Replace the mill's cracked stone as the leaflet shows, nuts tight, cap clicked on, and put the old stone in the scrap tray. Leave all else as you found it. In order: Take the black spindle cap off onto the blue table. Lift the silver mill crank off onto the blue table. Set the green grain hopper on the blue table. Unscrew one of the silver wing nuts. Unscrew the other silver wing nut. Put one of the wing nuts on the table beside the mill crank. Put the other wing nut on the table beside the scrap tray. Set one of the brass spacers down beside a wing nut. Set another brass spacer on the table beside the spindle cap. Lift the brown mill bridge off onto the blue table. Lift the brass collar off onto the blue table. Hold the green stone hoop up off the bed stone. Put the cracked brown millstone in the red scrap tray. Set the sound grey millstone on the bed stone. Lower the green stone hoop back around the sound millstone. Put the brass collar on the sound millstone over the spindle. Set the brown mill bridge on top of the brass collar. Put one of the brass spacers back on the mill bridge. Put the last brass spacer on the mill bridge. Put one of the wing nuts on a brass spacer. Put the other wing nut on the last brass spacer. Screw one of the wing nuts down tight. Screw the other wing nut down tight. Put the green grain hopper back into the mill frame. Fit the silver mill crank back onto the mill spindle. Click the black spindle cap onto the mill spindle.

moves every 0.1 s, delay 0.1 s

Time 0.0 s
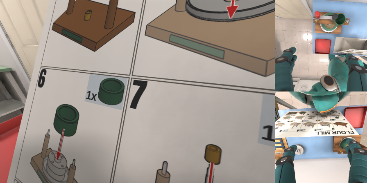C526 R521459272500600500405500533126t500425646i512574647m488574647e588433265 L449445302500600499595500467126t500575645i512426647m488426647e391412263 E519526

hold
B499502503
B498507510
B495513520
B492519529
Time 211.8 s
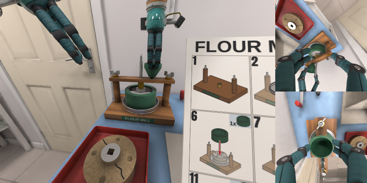C524 R515510336502600501485501401055t500464645i512536646m488537647e574433294 L463504313534591524441500581055t500536646i512464647m488464646e391445244 E486524

R500504500
hold
hold
Rt500507499i500495500m500494500
R501499500t500501500i500500501m500499500
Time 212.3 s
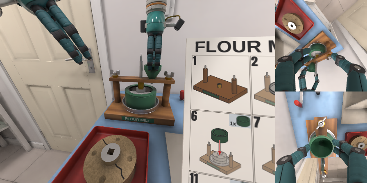C524 R515511336502600501485501401056t500464645i512536646m488537647e574434295 L463504313534591524441500581055t500536646i512464647m488464646e391445244 E486524

Rt500498500i500502500m500502500
Rt500497500i500502500m500503500
Rt500496500i500503500m500504500
R500498501t500492500i500507500m500507500
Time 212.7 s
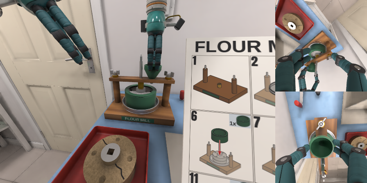C524 R516511336502600501485501401061t500460645i512538647m488540647e574434295 L463504313534591524441500581055t500536646i512464647m488464646e391445244 E486524

R500493501m500505500
R500486500
R502479500
R506475501500501500500
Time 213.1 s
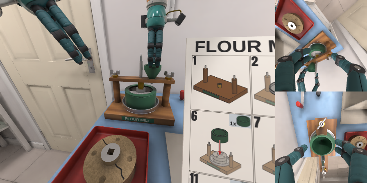C524 R516505336502600501485501401073t500454645i512544647m488545647e575432293 L463504313534591524441500581055t500536646i512464647m488464646e391445244 E486524

R515481503500502500500
R523490505500503500500t500504500i500496500m500496500
R534502507499503500500t500512500i500488500m500488500
R542513509500504500500t500512500
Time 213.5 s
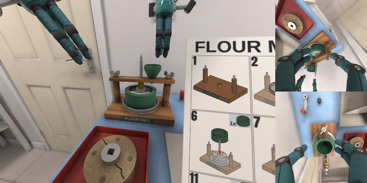C524 R525501338502600501481501402066t500458645i512541647m488541647e582430291 L463504313534591524441500581055t500536646i512464647m488464646e391445244 E486524

R545522509500504500500t500512500i500488500m500488500e527507495
R545525509500504500500t500503500i500498500m500498500
R543527509500504500500t500507499i500494499m500494499
R542530509500505499500t500502500i500499500m500498500
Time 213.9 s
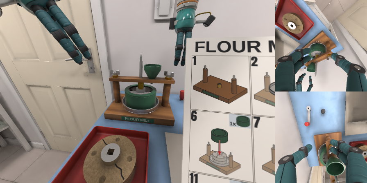C524 R544511342502600501475501403047t500468645i512532647m488532647e593435289 L463504313534591524441500581055t500536646i512464647m488464646e391445244 E486524

R541531509500504499500t500506499i500495499m500494499
R540532509500504500500t500499500i500500501m500500501
R539533508500504500500t500499500i500499500m500500501
R538535508500504500500m500501500
